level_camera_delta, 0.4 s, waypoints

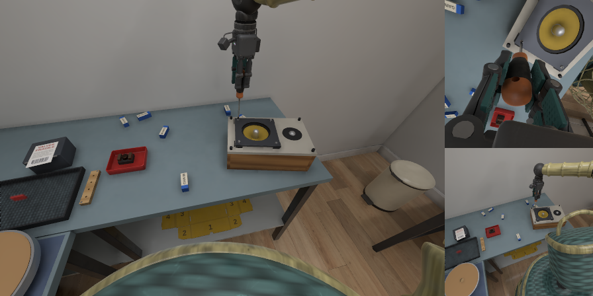R 64 280 604, -1 100 0, 22 0 -98, 30. Base. Head 3 46. Camera 568, 0 72 70, 100 0 0

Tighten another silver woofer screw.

R500496500500424500470 B500500500
